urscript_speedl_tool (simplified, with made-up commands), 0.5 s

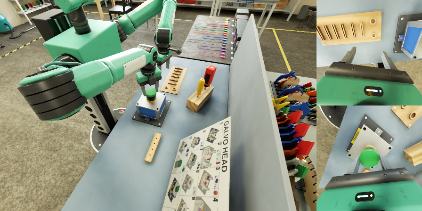R -55 512 543, 1 100 1, 90 -1 43, 59. L 18 535 760, 0 100 0, -57 -1 -82, 80. Base. Camera 666, -2 75 66, 100 3 0

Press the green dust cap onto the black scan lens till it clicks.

right: speedl(in_tool([0.001, 0.000, 0.026, 0.00, 0.00, 0.00]), a=5)
right: rq_move(142)
left: speedl(in_tool([0.000, 0.000, 0.000, 0.00, 0.00, 0.00]), a=5)
left: rq_move(70)
set_base([0.000, 0.000, 0.000])
